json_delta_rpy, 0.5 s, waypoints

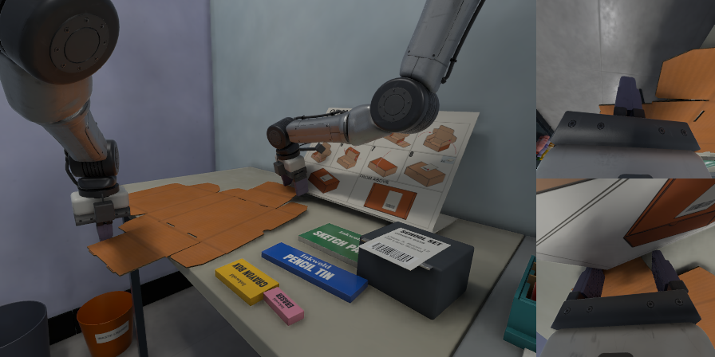R 453 -262 43, 0 -33 -94, -94 33 -11, 74. L 539 246 0, 7 0 -100, -10 -99 0, 0. Base. Camera -85 368 260, 70 -67 -23, -69 -72 1

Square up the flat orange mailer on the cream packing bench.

{"right": {"position": {"x": 19.0, "y": -3.4, "z": -1.2}, "rotation": {"roll": 1.0, "pitch": -2.7, "yaw": -4.8}, "grip": 0.39}, "left": {"position": {"x": -0.9, "y": 0.0, "z": -0.7}, "rotation": {"roll": 0.0, "pitch": 0.1, "yaw": -0.1}}, "base": {"forward": 0.1, "left": 0.0, "turn_left": 0.0}}
